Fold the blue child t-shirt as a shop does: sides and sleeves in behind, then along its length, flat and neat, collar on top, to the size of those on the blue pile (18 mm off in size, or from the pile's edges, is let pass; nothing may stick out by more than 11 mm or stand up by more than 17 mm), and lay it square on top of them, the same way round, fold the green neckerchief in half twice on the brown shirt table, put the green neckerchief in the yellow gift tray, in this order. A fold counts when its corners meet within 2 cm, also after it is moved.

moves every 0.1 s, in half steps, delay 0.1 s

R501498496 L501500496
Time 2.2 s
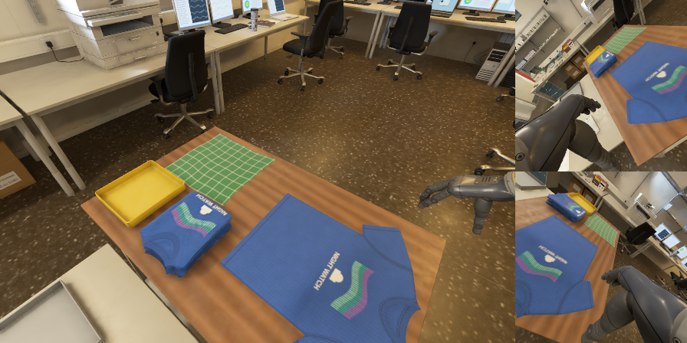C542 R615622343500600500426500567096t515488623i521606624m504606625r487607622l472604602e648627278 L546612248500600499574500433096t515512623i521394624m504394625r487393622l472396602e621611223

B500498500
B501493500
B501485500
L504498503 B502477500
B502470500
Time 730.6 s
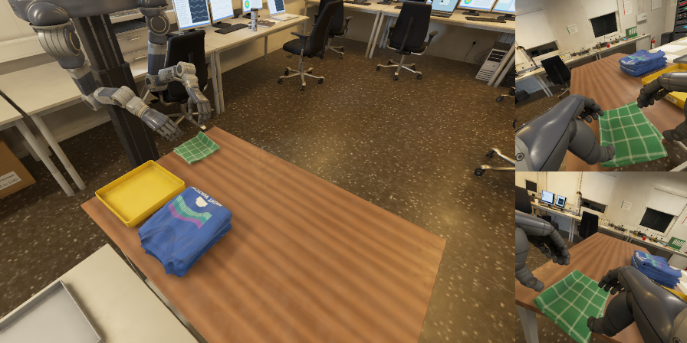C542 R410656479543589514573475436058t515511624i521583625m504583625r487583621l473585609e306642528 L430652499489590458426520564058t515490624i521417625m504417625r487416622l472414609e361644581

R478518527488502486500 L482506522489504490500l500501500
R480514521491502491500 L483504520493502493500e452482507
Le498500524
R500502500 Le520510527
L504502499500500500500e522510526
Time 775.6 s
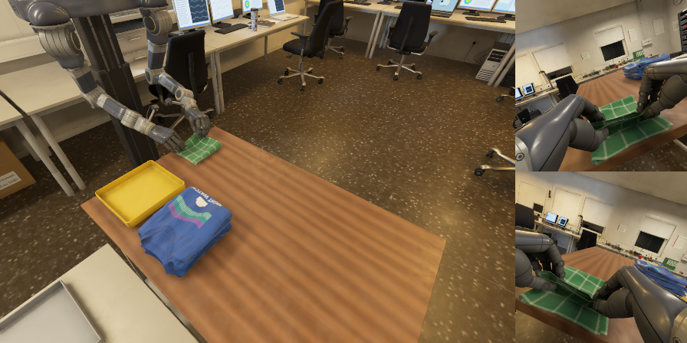C542 R416671475558581503569453445000t515539626i522550626m504550626r488545621l472549609e305640531 L430671496510581442431547555000t516458622i522444625m504444624r487448622l472446609e357641599

Rt502523492 L497498504t500491497i499508498
R498498500t502517494i498493497m500497497r500503500l500502501 L500496502t500493498i499506498m500501500
R501496496t501509497i499499499m500500498r500506500l500504501 L502496498t500494498i499506498
R503496496t500495498i499507499m500509499r499517502l501508500 L503496496t500497499i499503499m500499501r500498500l500498500
R503496496t501501499i500506501m500503500r500507501l500505500 L502496498t499504501i500498500m500497501r500494500l500494500
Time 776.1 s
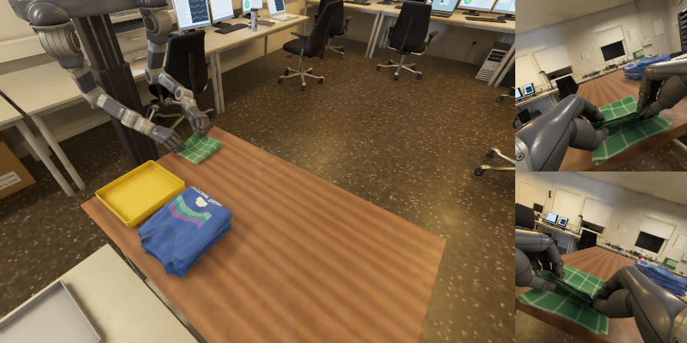C542 R416671475558581503569453445000t514538626i521551626m504552625r488549621l472552610e305641531 L430671496510581442431548555000t516459623i521444625m504444624r487448622l472446609e357641598

R505496497t501493498i499513499m500510500r500510500l500510500 L504496499502500500500t499510502i500493500m500494501r500492499l500490500
R504496499t500497500i500506499m500503500r500502499l500506500 L503496496i500494500m500496500r500493500l500494500
R502496498t500490500i500509499m500509500r500509500l500509500 L503496496t500510501i500492500m500493500r500491500l501493500
R502494498t500495500i500503500m500504500r500504500l500505500 L502496498t500504500i500497500m500497500r500496500l500496500
R504494499t500492500i500507500m500508500r500508500l500508500 L502496498t500507500i500494500m500494500r500493500l500492500
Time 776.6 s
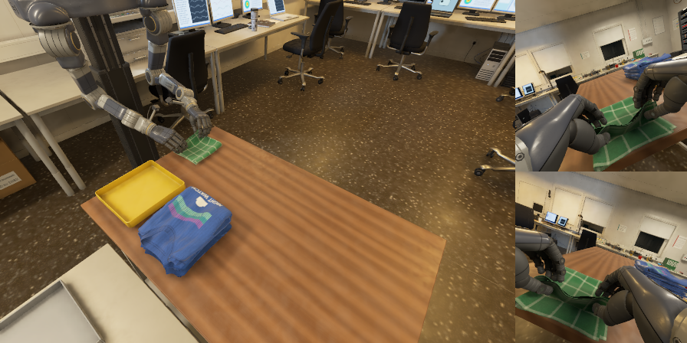C542 R417670473558582503569453445017t515531624i521564625m504563625r487563622l472564609e306641530 L431670495510581443431547555018t515470625i521436625m504436625r487436622l473435610e358642597

R504496499t500496500i500503500m500503500r500504500l500504500 L503496496t500503500i500497500m500497500r500497500l500496500
R503496496t500493500i500506500m500507500r500507500l500507500 L503496496t500507500i500493500m500493500r500493500l500493500
R503496496t500496500i500503500m500504500r500504500l500504500 L502496498t500503500i500497500m500497500r500497500l500497500
R502496498t500494500i500506500m500506500r500506500l500507500 L502496498t500507500i500494500m500494500r500494500l500494500
R502496498l500504500 L503494496t500503500i500497500m500497500r500497500l500497500
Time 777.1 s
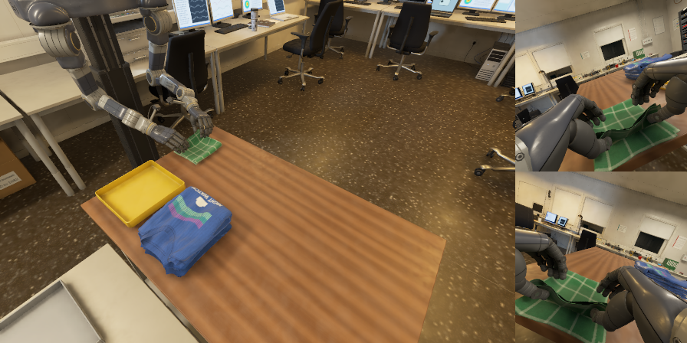C542 R419669472558581503569453445033t515523624i521570625m504571625r487571622l472573609e307642528 L433669494509581443431547555032t515477625i521430625m504430625r487429622l473427610e359642596

R502496498t500494500i500506500m500506500r500506500l500506500 L503496496t500506500i500494500m500494500r500494500l500494500
R502496498 L502496498
R500496500
R498496502t500498500i500502500 L497496504498500500500t500502500i500498500m500498500r500498500l500498500
R493498505500500498500 L493498505
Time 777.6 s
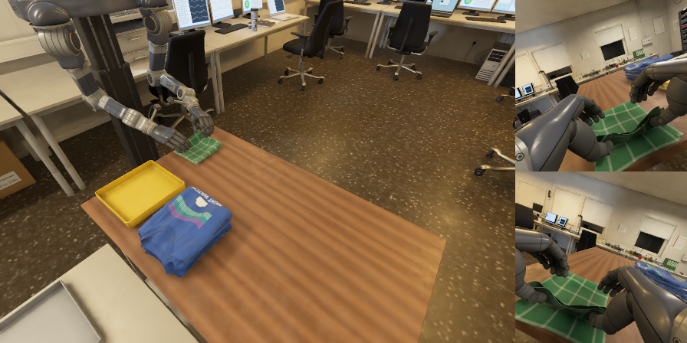C542 R419668472558581503569453445045t514517624i521577625m504578625r487578622l472580610e308642528 L433668493509581443431547555045t515483625i521423625m504423625r487423622l472421610e360642596

R489498508t501498500m500501500r500501500l500501500 L491498507t500502500r500498500
R486498510 L489498508500500498500i500499500m500499500
R486498512498500498500i500501500m500502500r500502500l500502500 L488498510498500498500t500502500i500498500m500499500l500498500e481494505
R486498512t500499500 L488498512m500499500r500499500
R484498514498500498500t500498500i500502500r500502500l500502500 L486498512498500498500t501502500m500498500r500498500
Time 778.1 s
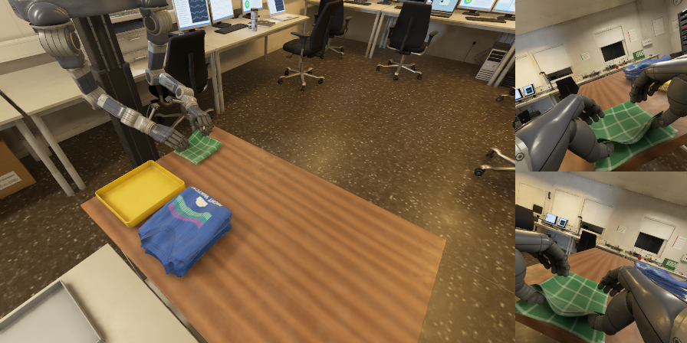C542 R417668474559581503569452446049t515515624i521579625m504579625r487579622l472581610e305640531 L431668495510581442431548555049t514485625i521421625m504421625r487421622l472419610e356641597

R483496516 L486496512i500499500
R481498515498500498500t500498500i500502500m500501500r500502500l500502500 L484498512498500498500t500502500i500498500m500498500l500499499
R482498513r500501500 L484498512
R484498514m500502500r500501500 L484498512498500498500r500499500l500498500
R484498512498500500500 L486496510
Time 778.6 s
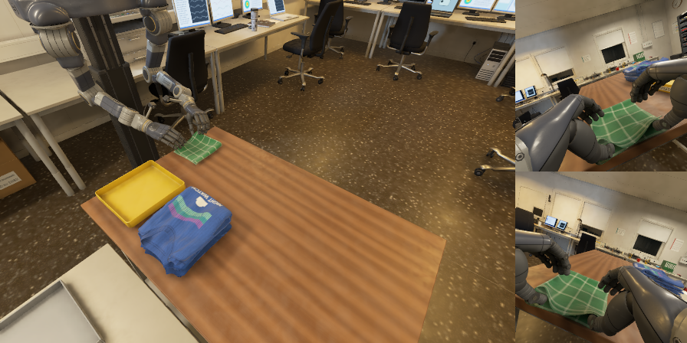C542 R412668478561580502568450446053t515513624i521581625m504580625r487581622l472584610e300638535 L427668498512580441432550554053t515487625i521419625m504419625r487419622l472417609e352639601

R486498512t500499500i500501500r500501500 L488498510t500501500i500499500m500499500r500498500
R488498510498500498500 L491498509
R491498509 L491498507498500498500
R491498507 L493498505
L495500503
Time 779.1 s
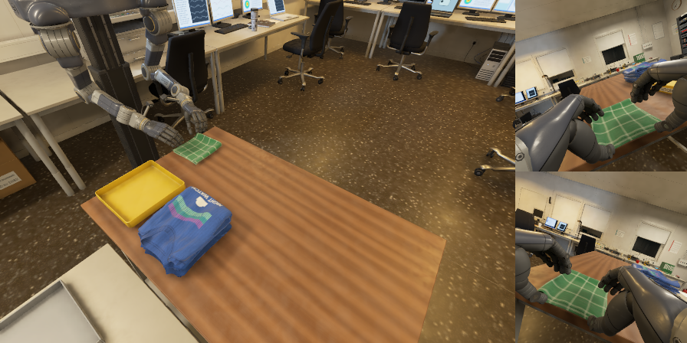C542 R409667480561579501567448447055t515512624i521582625m504582625r487582622l472584610e296636536 L425667500513579440433552553055t515488625i521418625m504418625r487417622l472416609e351637604

R498500502
hold
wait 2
R498500502t500499500m500501500r500501500l501501500 L498500502l500499500
R498504502498500498500i500501500 L498504502498500498500t500501500i500499500m500499500
R497508504497500495500 L496508501497500495500
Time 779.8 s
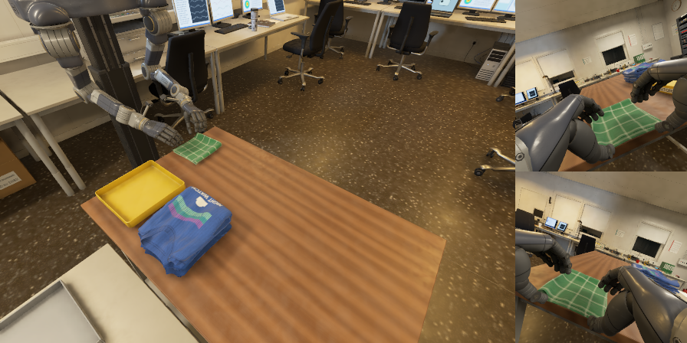C542 R409667480561579501567449447055t515512624i521582625m504582625r487582622l472584610e295636536 L424667500513579440433552553055t515488625i521418625m504418625r487417622l472415609e351637604

R497512506495500493500t500499500i500501500m500501500r500501500l500501500 L493510503495500495500t500501500r500499500l500499500
R495514507493500491500 L493514503493500493500
R495516505493500493500t500499500i500501500 L493518503493500491500t500501500i500499500m500499500
R493520505495500495500 L495516503495500493500
R493520507496500497500e461502413 L497512504495500495500
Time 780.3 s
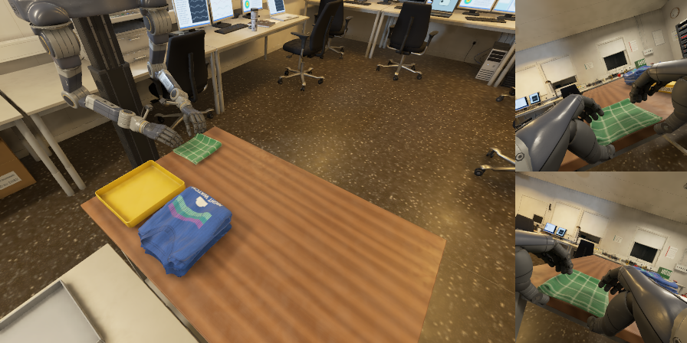C542 R408671481566575497563441449058t515510624i521583625m504583625r487584622l473586610e284638519 L423671501518575436437559551057t515489625i521417625m504417625r487416622l472414609e359637613

R499510506495500495500e474502411 L498510502495500495500t500501500r500499500
R502510502495500493500t500499500i500501500m500501500r500501500l500501500e486500421 L495514503495500493500
R499514506493500491500e494500438 L495516503495498493500
R499514506493500493500e497500457 L495516503495500493500
R497512506495498493500e500500472 L497514504495500493500
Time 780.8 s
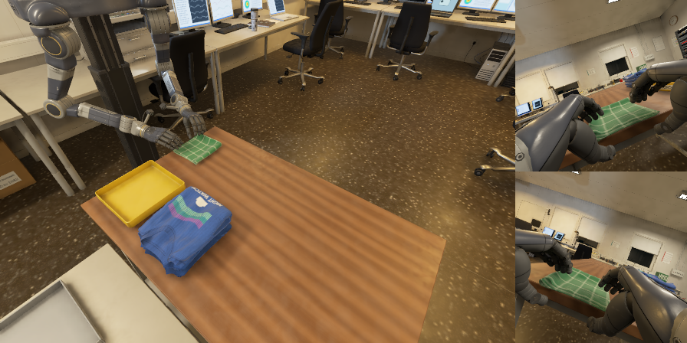C542 R407675482571570493559435452059t515510624i521584625m504584625r487584622l473587609e280638500 L423675501522570432440565547059t515490625i521416625m504417625r487415622l472414609e367637618

R497510504497498495500e503500482 L498512502497500495500e523500506
R497510504496500497500 L498510502497500495500
R500510502497500495500 L498510502
R499510504 L498510502498500498500
R500510502498500498500 L500510500498500498500
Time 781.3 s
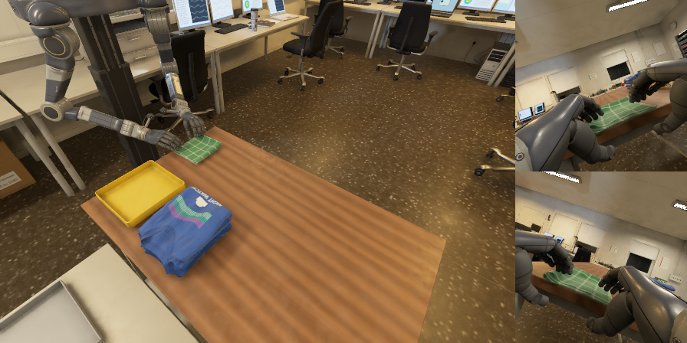C542 R407678482574567491557431455059t515510624i521584625m504584625r487585622l473587610e281638496 L422678501525567430443568545059t515490625i521416625m504417625r487415622l472414609e372638619

R498510500498500498500 L500510500498500498500
R498508502498500498500 L498508502498500498500
R498508502 L498506502498500498500
R500506502498500500500 L500504500498500498500
L500504500
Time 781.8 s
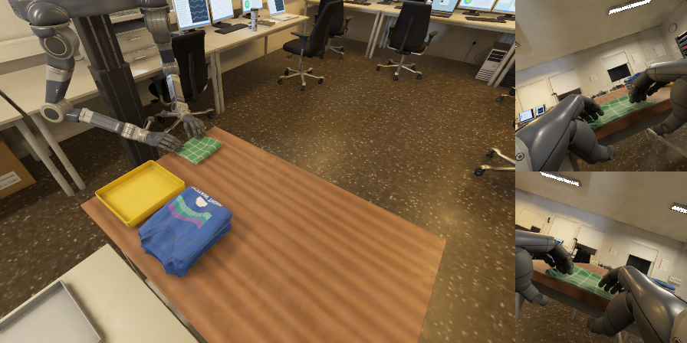C542 R407680482575566491556430455059t515510624i521584625m504584625r487585622l473587610e282638495 L422680501526565429445570544059t515490625i521416625m504417625r487415622l472414609e373638618

hold
R498500502 L498500502
R495500503 L495498503
R495500503 L495498505
R495500505 L495500505
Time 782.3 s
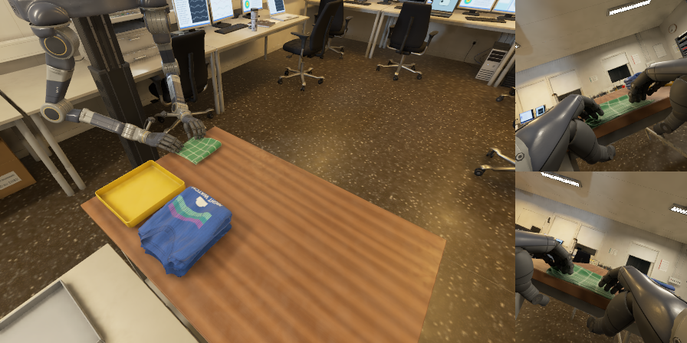C542 R407680483575565490556430456059t515510624i521584625m504584625r487585622l473587610e282638495 L422680502527565429445571544059t515490625i521416625m504417625r487415622l472414609e373638618

R493500505 L493500505
R491500505 L491500505
R491498507 L491498507
R493498507 L493500507
R493498507 L493500507
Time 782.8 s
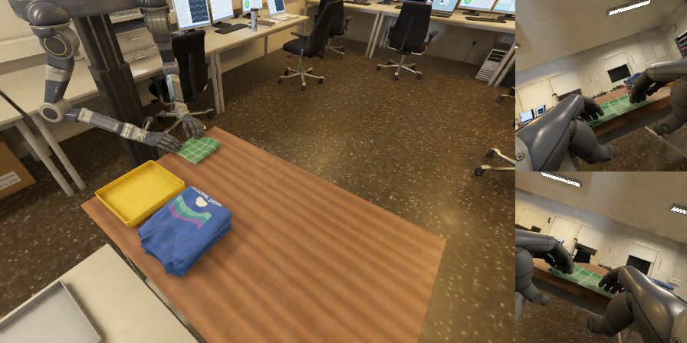C542 R405680484575565490556430456060t515510624i521584625m504584625r487585622l473587610e280638495 L420680503527565429445571544059t515490625i521416625m504416625r487415622l472414609e373637620

R493500507 L491500507
R491500507 L491498507
R491500507 L493500507
R493500507 L493500507
R495500505 L493500507
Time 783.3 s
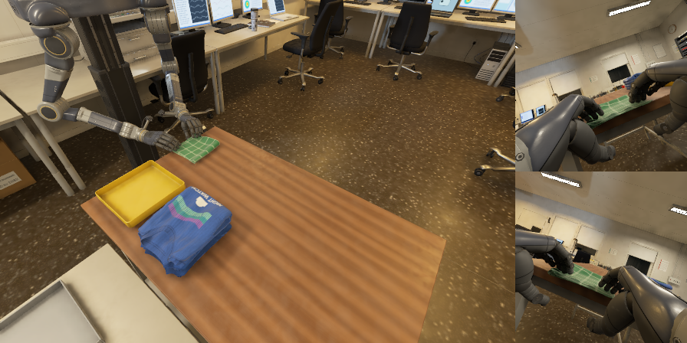C542 R403680486575565490556430456060t515510624i521584625m504584625r487585622l473587610e279637495 L418680505527565429445571544059t515490625i521416625m504416625r487415622l472414609e372636621

R495500503 L495500505
R495498503 L495500503
R495498503
L498498502
hold
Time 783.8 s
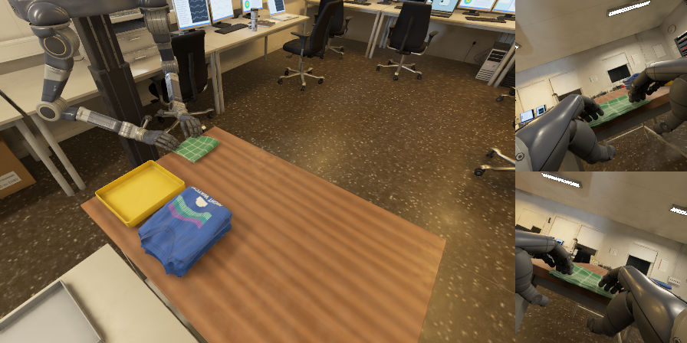C542 R402680486575565490556430456060t515510624i521584625m504584625r487585622l473587610e278636495 L417681505527565429445571544059t515490625i521416625m504416625r487415622l472414609e372636622

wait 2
R500498500 L500498500
R502496500 L502496498
R502494498 L503492496
R505492497 L503492496
R505492497 L504494499
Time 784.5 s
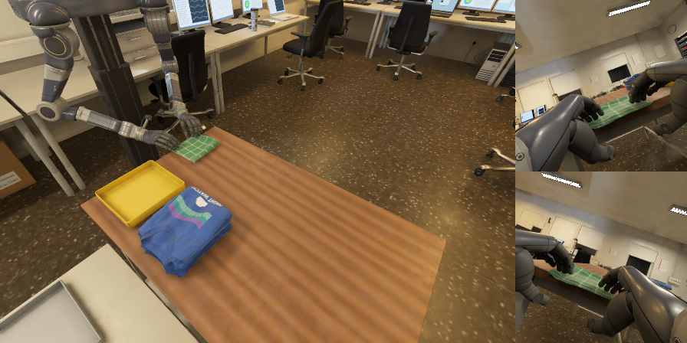C542 R403679486575565490556430456060t515510624i521584625m504584625r487585622l473587610e278636496 L418679505527565429445571544059t515490625i521416625m504416625r487415622l472414609e371636622

R505494497 L504496499
R503500496 L503498496
R503502496 L505502497
R505506497 L505506497
R505506497 L505506497
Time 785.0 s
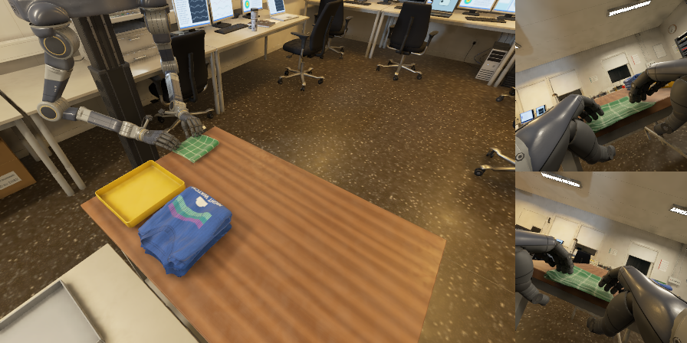C542 R404680485575565490556430456060t515510624i521584625m504584625r487585622l473587610e279637496 L419680504526565429445571544059t515490625i521416625m504416625r487415622l472414609e372636621

R502506498 L502504498
R500504500 L502504500
R500502500 L500502500
hold
L498500502
R497498504
